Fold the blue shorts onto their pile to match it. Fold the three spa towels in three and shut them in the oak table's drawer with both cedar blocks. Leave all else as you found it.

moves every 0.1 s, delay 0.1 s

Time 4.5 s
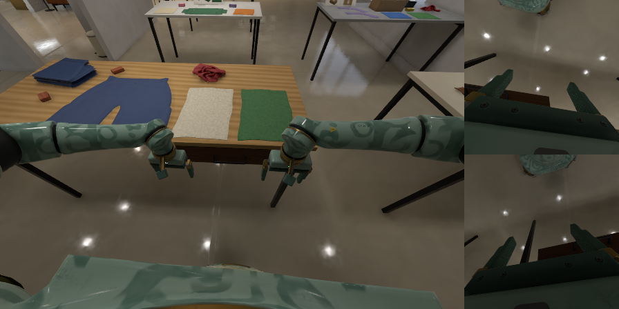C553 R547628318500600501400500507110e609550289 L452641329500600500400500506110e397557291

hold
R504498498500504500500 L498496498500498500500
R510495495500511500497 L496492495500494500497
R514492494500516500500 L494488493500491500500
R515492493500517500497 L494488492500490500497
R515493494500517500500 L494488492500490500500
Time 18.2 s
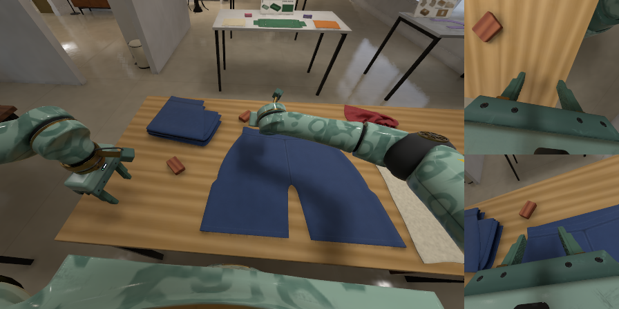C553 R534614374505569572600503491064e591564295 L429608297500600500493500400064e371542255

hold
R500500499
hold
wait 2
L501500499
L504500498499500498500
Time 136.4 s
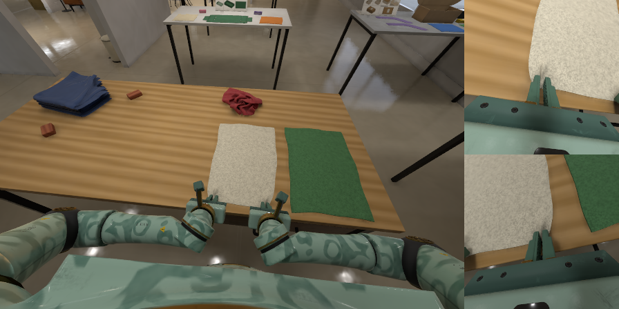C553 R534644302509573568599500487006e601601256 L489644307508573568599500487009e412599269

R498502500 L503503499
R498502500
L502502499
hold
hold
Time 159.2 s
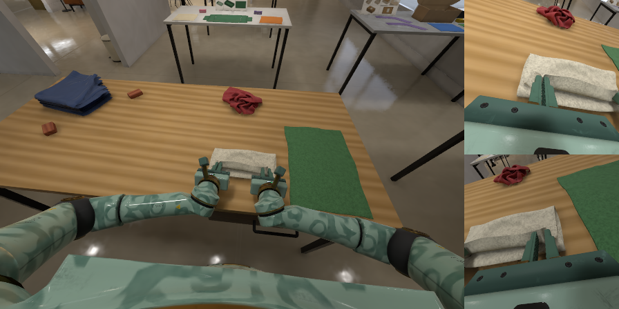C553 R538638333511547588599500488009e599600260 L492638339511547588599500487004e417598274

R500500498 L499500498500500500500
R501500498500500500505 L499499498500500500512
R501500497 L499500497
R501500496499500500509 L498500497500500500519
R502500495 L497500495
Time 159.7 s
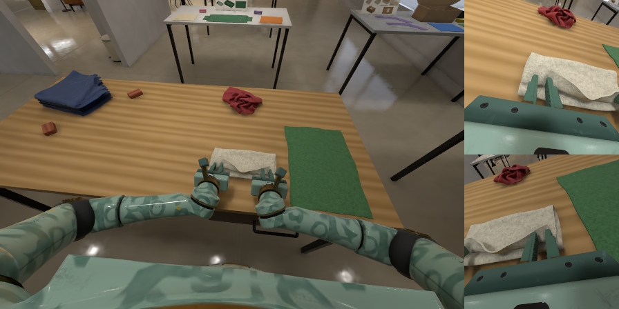C553 R538639332511547588599500488025e599601259 L491639338511547588599501487026e417598274

R502500494498501500509 L496500494499500500509
R502500492498500500500 L496500493498500500500
R502499491497500500500 L496500493497500500500
R502500491496500500500 L496499492496500501500
R500500491495500501504 L497499491495500501504
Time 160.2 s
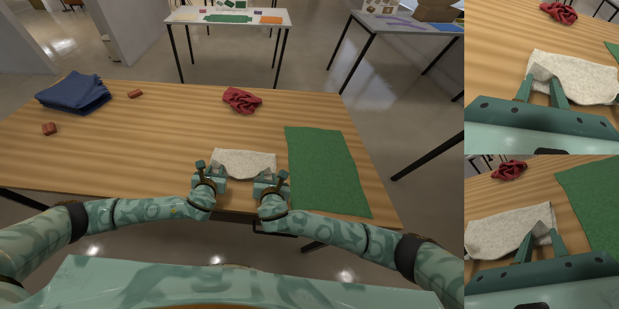C553 R540639328511551585599500487034e601601257 L489639335511550586599500487034e414598272

R500500490494500501500 L498500490494500501500
R500499489494500501500 L497499490494500501500
R503497490494500501500 L496497490494500501500
R506494490493500501500 L494495491493500501500
R512491489491501501500 L489491493491500501500
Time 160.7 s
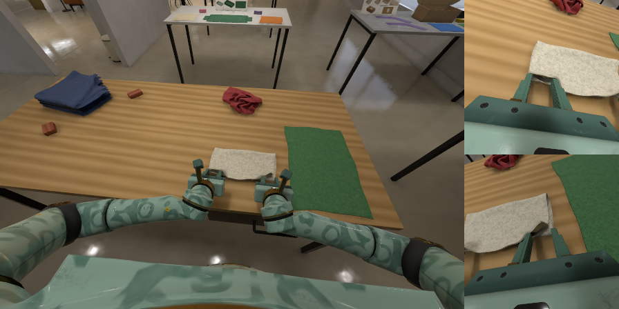C553 R541638323510560579599500488038e603601255 L487638330510560580599501487038e412598271

R519487489489501501503 L485487494489500501503
R524484488488500501500 L483484494488500502500
R527482488487500501500 L482482494487500502500
R529481488487500502500e526480498 L480481495487500502500
R529481488487500502500e526477499 L479481495487500502500
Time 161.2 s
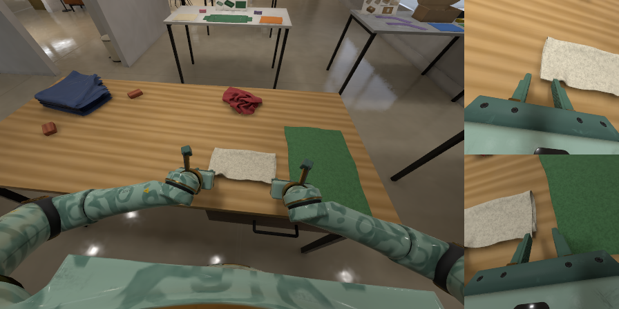C553 R553629316508577563599500487041e615594252 L478629326508577564599500487041e403591273

R529480488487500502500 L479481495487500502500
R528480488488500501500 L480480495487499502500
R529480488487501501500 L479480495487499502500
R527482489488501501500 L481482495488500502500
R517488493492500501500 L488488496493500502500
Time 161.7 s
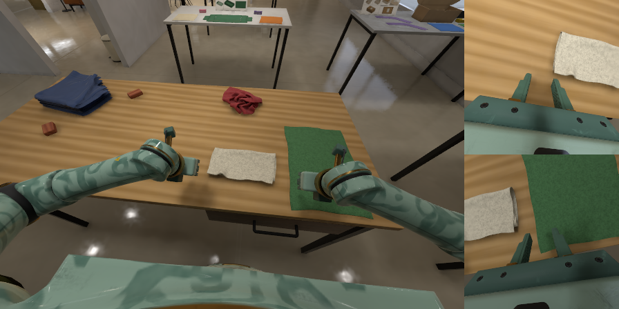C553 R567620311506589546599500487041e626583251 L468620323506588546599500487041e397582275

L495495498497500501500
hold
hold
hold
B499496500
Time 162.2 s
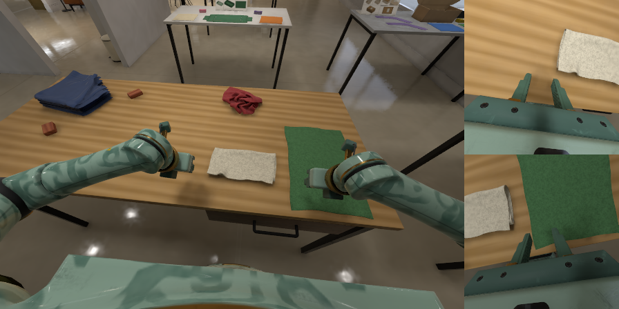C553 R570618310505591542599500487041e629578251 L466618323505591542599501487041e395579276

B499488499
B499480498
L503499500 B498472497
B498465497
B497459497
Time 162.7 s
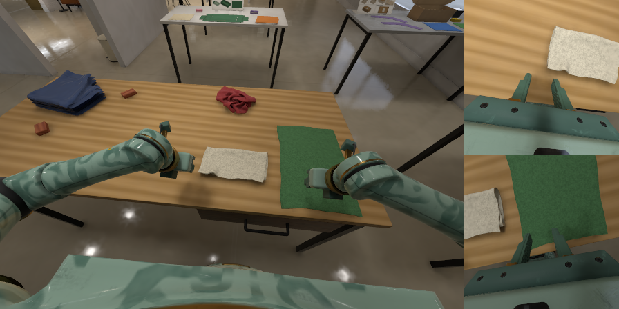C553 R570618310506591542599500487041e629578251 L466618323505591542599500487041e396579277

B497454496
B497450495
B497447495
B496447495
B496447495
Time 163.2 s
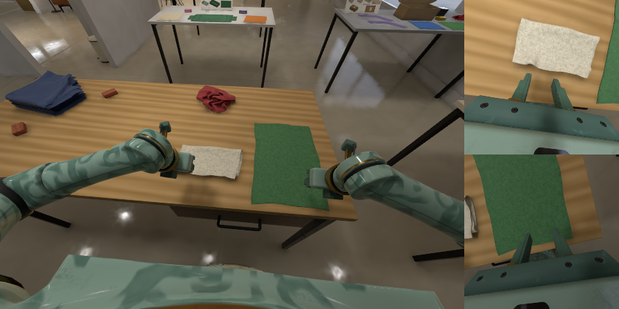C553 R570618309505591542599500487041e629578251 L466618323505591542599501487041e395579276

R500499499 B497449495
B497453496
B497458496
B498463497
B498470497
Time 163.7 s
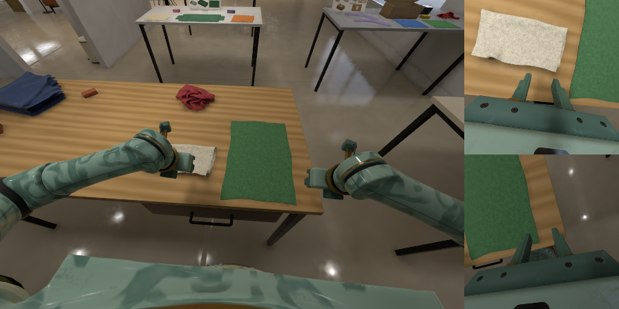C553 R570618310505591542599500487041e627578251 L466618323505591542599501487041e393579277

B498478498
B499487499
hold
hold
hold
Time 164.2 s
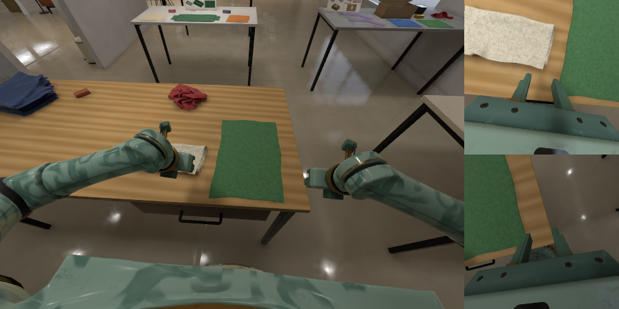C553 R570618310505591542599500487041e629578251 L466618323505591542599501487041e396579277

hold
R499501500 L503500499
R487506502503499500500 L514506496503499500500
R475512504505498499500 L527512494505498499500
R470515505506498499500 L535515492506498499500
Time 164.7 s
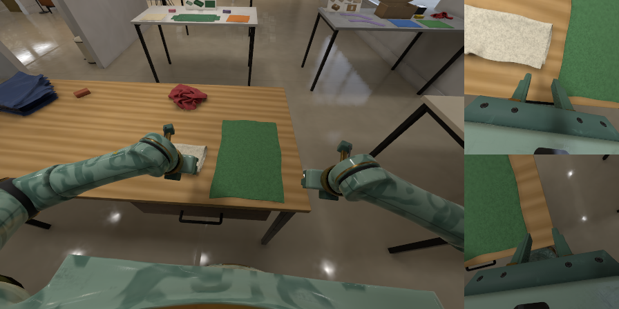C553 R565621310505589545599500489041e625582253 L472621322505589545599500488041e400583278

R471515505507499500500 L535515492506498499500
R473515503507498500500 L532515491506498499500
R475515501507498499500 L528515491507498499500
R479516499507499499500 L522516491507499499500
R484517497507500500500 L517517491507500499500
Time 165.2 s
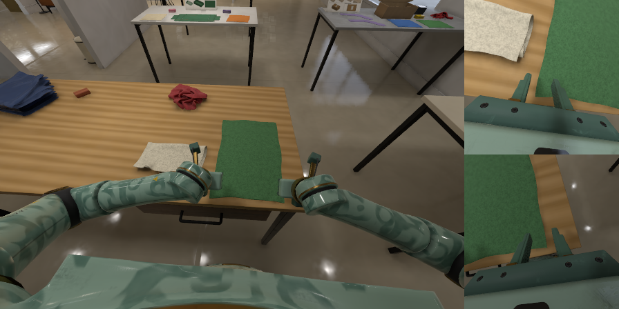C553 R552628312505584555600500491041e616592254 L487628318504584555600501492041e413593278

R488518494508500500500 L512518490508500499500
R490518493508500500500 L510518489508500499500
R492517493508499499500 L507517491508500499500
R494515494507499499500 L505515493507501499500
R495513495505500500500 L504513495505500499500
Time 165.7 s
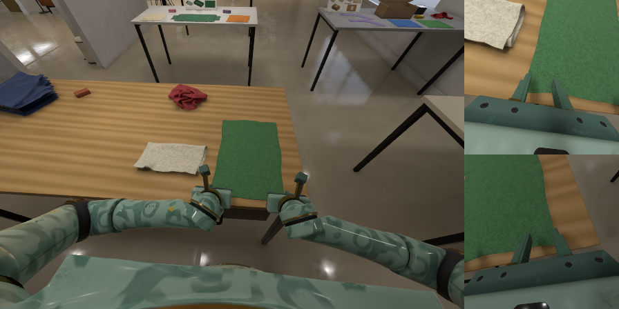C553 R546639309506574567600500492041e611598249 L493639313505574567600500492041e418599273

R497511497 L503511496
R499510498 L501509498500500500500
R500508499 L500508499
hold
hold
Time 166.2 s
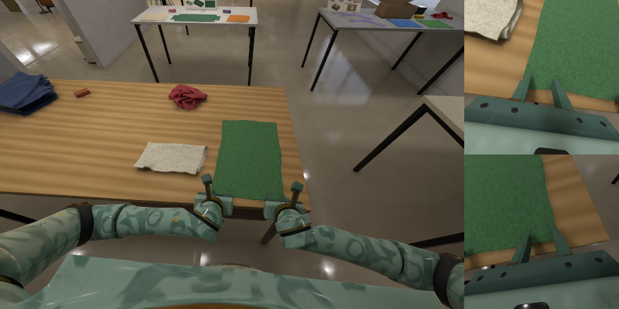C553 R545643308506573568600500491041e611599248 L493643312505573568600500492041e418600272

hold
R500500500 L500500500
R500501500 L500501500
L500502500
R499501500 L500503500
R499502500 L500503500
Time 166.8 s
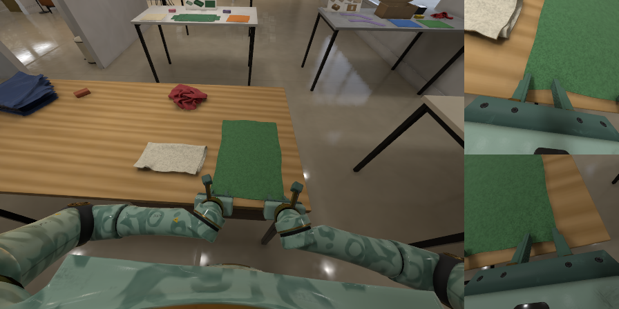C553 R545644308506573568600500491041e611599248 L493644312505573568600500492041e418600272

R500501500 L500503499
hold
R500502500
hold
hold
hold
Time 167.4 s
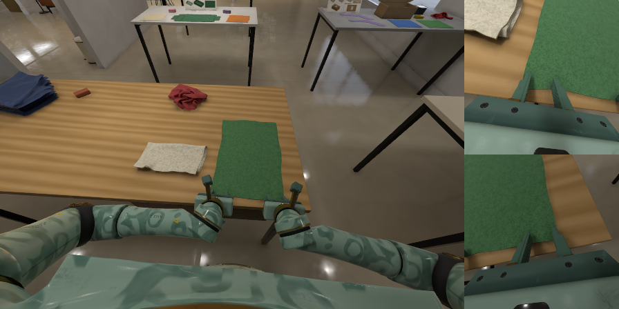C553 R545644308506573568600500491041e611599248 L493644312505573569600501492041e419601272

hold
hold
hold
R500502500
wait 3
R500502500499500500496 L500503500499500500495
R499502500 L501503500
R498502500499500500491 L502503499499500500494
R498502500 L502503499
R498502500500500500495 L502503499499500500495
R498502500 L502502499
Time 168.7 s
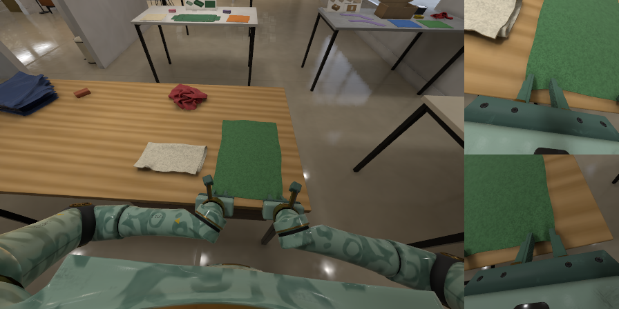C553 R544644308506573568600500491026e610600249 L494644312505573569600501492027e420601272

R499502500499500500495 L502503499499500500494
R498502500 L502503499
R498502500500500500494 L502502499499500500494
R498502500 L502503500
R498502500499500500494 L502503500499500500495
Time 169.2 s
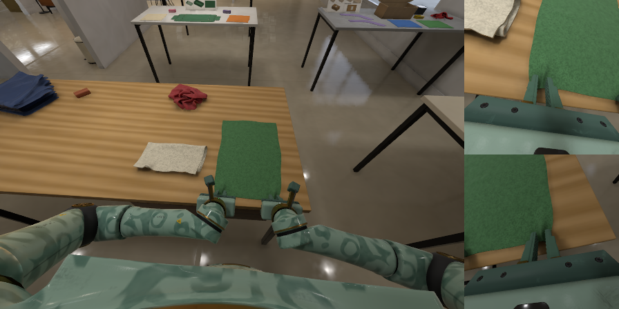C553 R543644309506573569600500491016e609600249 L495644312505573568600501492016e421601272

R498502500 L502503500
R498502500499500500497 L502502499499500500496
R498502500 L502502499
R498502500500500500495 L502503499
R498501500 L502503499
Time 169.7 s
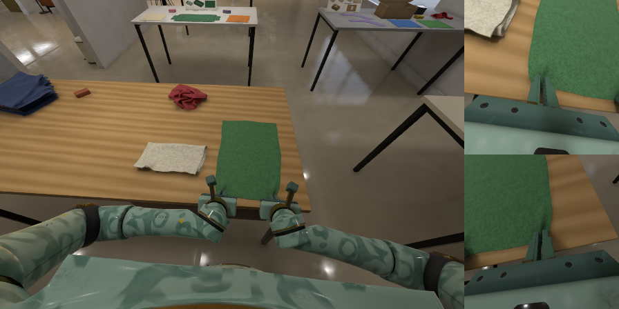C553 R542644309506573568600500491003e608601249 L496644312505573568600500492007e422602272

R498502500 L502503499
hold
L501502500
hold
hold
hold
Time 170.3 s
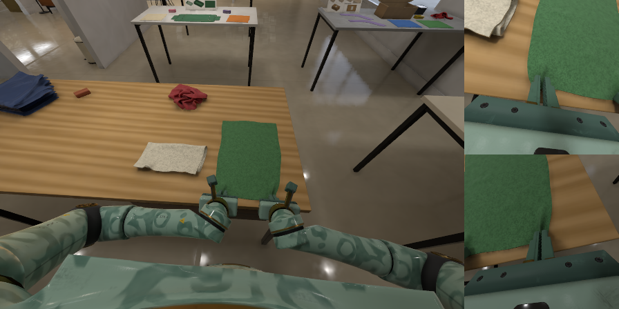C553 R542644309506573568600500491003e607601249 L497644312505573568600501492007e422602272

L501503499
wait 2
R500498500493500501500 L500499499494500500500
R500495500488500501500 L500496499488501501500
R501492500486500501500 L500493500486501501500
R501491499486500501500 L499491499486500501495
R500490499487500501500 L499490498486500501500
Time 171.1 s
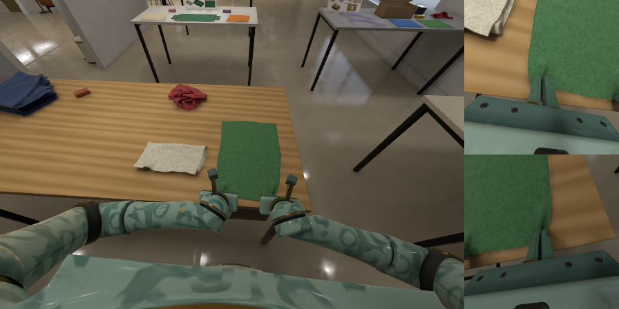C553 R542642308505583555600500491003e607600252 L497642312505583556600500491005e423601274

R500491499487500501500 L500491499486500501500
R501493499485500501500 L499492499486500501500
R501493498484500501500 L499493499485500502500
R500493498485500501500 L499493498485500502500
R501493498485500501500 L500493497484500501500
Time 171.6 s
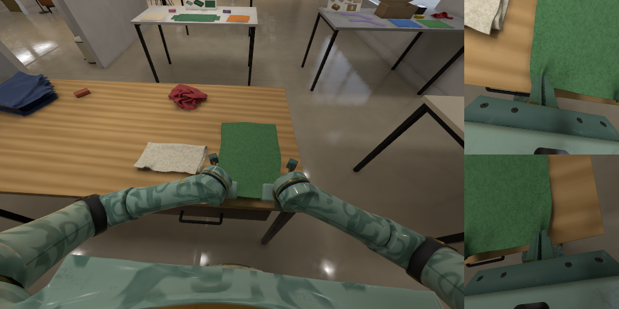C553 R542638308503594534600500492003e604599257 L496638311503594535600500491004e425599277

R500493497484500501500 L499493497484500501500
R500493498484500501500 L499493498484501502500
R500493498484500501500 L499493497484501502500
R501492497484500501500 L500492497484500502500
R501492497484500502500 L499492497485500502500
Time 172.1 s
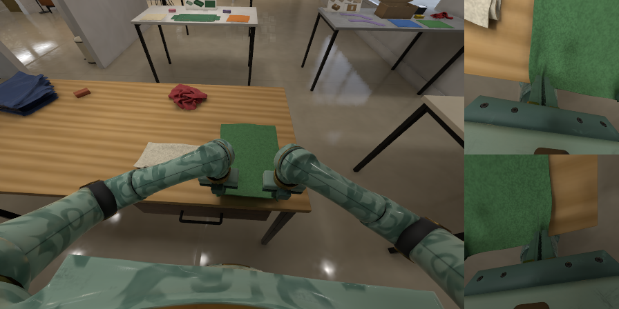C553 R542634306500600504600500492003e602593268 L496634310500600503600500491004e429593286

R500492498484500502500 L499492497485500501500
R500492497484500501500 L499491497484500501500
R501492497485500501500 L499491498485500501500
R501495498491500500500 L500495499491500501500
R501498499497500500500 L500498499
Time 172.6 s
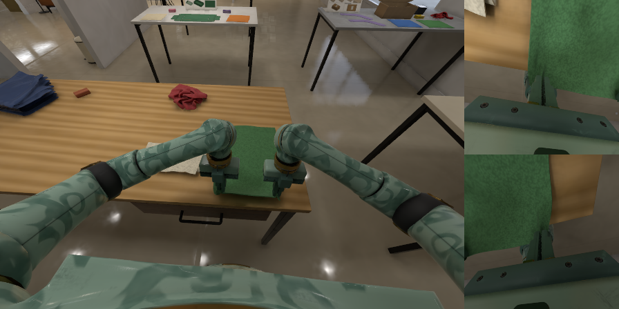C553 R542630305498597476600500492003e602586276 L496630309499597477600499492004e431586293

hold
hold
hold
hold
hold
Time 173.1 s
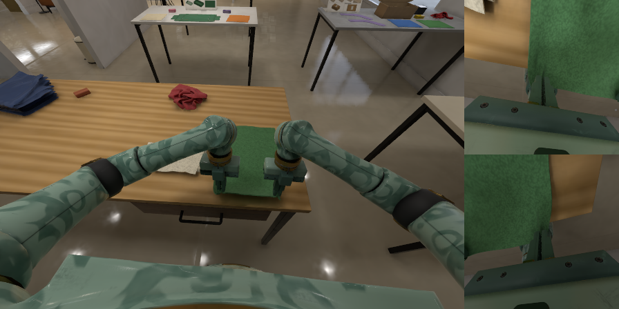C553 R542629305497597475600501492003e602586276 L496630308498597475600500492004e431586293

hold
B502500500
B507500500
B511499500
B515499500
B519500500
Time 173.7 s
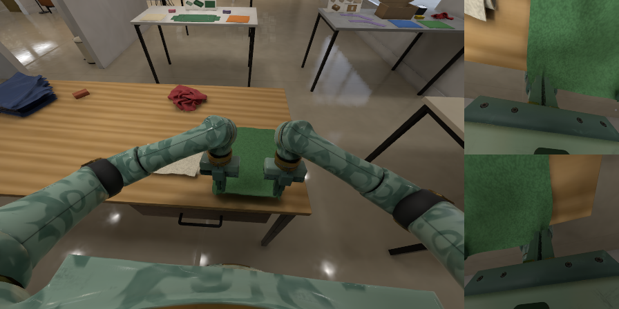C553 R542629305497597475600501492003e602586276 L496630309498597476600500492004e431586293

B522500499
B525500499
B526500500
B527499500
B526499499
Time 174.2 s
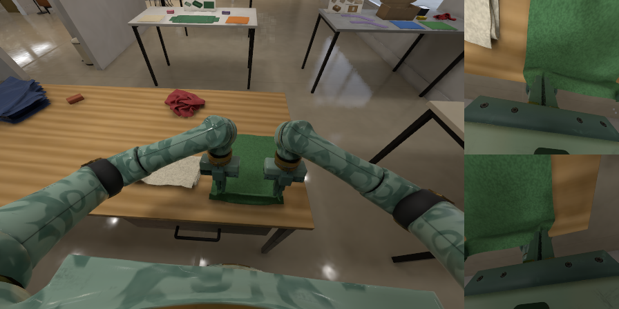C553 R542629305497597475600500492003e602586276 L496630308498597476600500492004e431586293

B525500499
B523500500
B519499500
B516499500
B512500500
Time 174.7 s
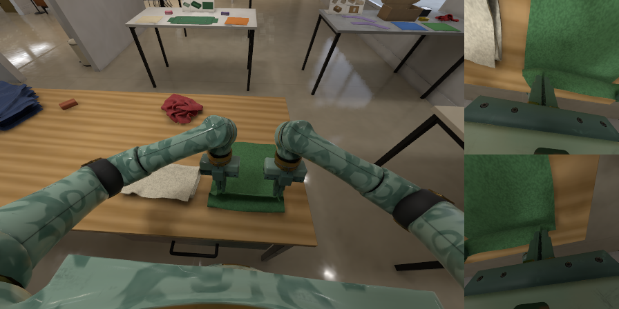C553 R542630305497597475600500492003e602586275 L496630308498597475600500492004e431586292

B507500500
hold
hold
R501503503496500500500 L501503503496500501500
R500507507492500501500 L500507507492500501500
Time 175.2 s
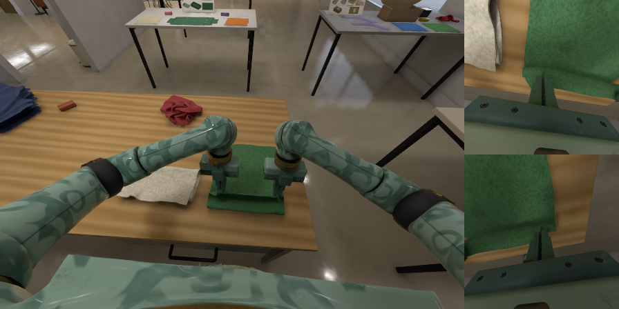C553 R542630305497597475600501492003e602586277 L496630309498597475600500492004e431586294

R500508510491500501500 L500508510491500501500
R501507509492500500500 L501507509491500500500
R501507508492500500500 L501507508491500500500
R501507508491500500500 L500507508491500501500
R500507509491500501500 L500507509492500501500
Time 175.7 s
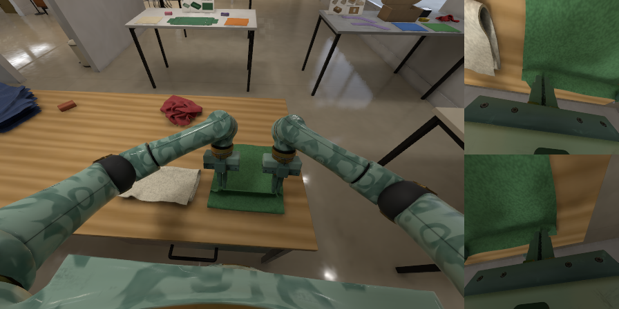C553 R542634310496591458600500491003e596585281 L496634313497591458600500492004e437585295

R501507510491500501500 L501507509492500501500
R501508509492499500500 L501507509491501501500
R501507509492499500500 L501507508491501501500
R500507509491500500500 L500507509492500501500
R500507509491500501500 L500507510492500501500
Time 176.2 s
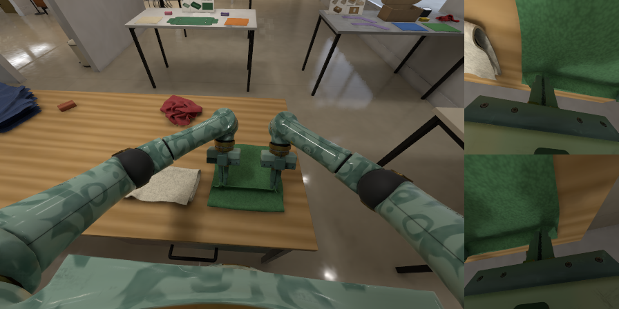C553 R543639316495581442600500492003e584582287 L496639319495581442600500492004e451582298

R501507510492500500500 L501508511492500500500
R501506508493500500500 L501507508492500501500
R501503504496500500500
hold
L499500499500500500500
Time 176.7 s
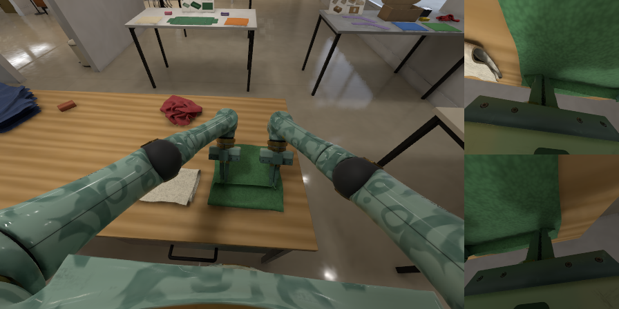C553 R543641319494574433600500492003e572579291 L497641322494575434600500492004e466576299

hold
L500500500
hold
R500500499
R500500499500500500510 L500499500501500500510
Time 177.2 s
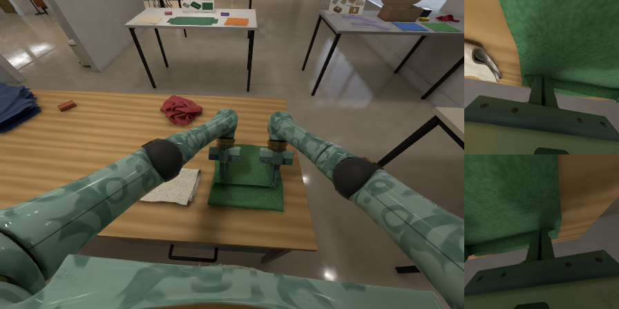C553 R543641319494574433600500491003e572580291 L497641322495574433600500492004e467575299

R500500500500500500505 L499500500500500500504
R500500501500499500497 L499500500500500500504
R500500502 L500500501
R501500502500500499506 L499500501500500500509
R501500502 L499500502
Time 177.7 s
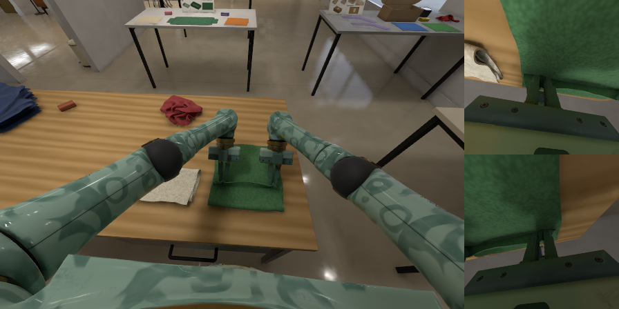C553 R543641319495574433600500492017e571579291 L496641323495575434600500492016e467575299

R502500502500500500509 L498500503501500500509
R502500503 L498500504
R503500505502500500509 L497500505502500500509
R504500506503500500500 L498499507503500500500
R505500507503500499503 L496500508504500500503
